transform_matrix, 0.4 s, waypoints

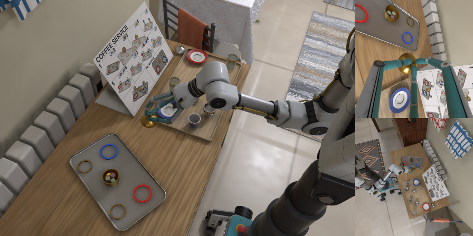R 559 -122 173, 66 24 -71, 64 -69 35, 10, tips 0 -12 199, 9 5 199, -10 6 199. Base. Camera 263 473 1049, 18 -57 -80, -93 -37 5
matrix: 0.405 0.636 0.657 0.559 0.686 -0.686 0.242 -0.122 0.605 0.352 -0.714 0.173; gripper: 0.010; thumb: 0.000 -0.012 0.199; index: 0.009 0.005 0.199; middle: -0.010 0.006 0.199
base: 0.000 0.000 0.000

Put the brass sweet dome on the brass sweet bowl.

matrix: 0.265 0.753 0.602 0.598 0.745 -0.556 0.368 -0.009 0.612 0.351 -0.708 0.153; gripper: 0.000; thumb: 0.000 -0.004 0.197; index: 0.002 0.001 0.196; middle: -0.002 0.000 0.195
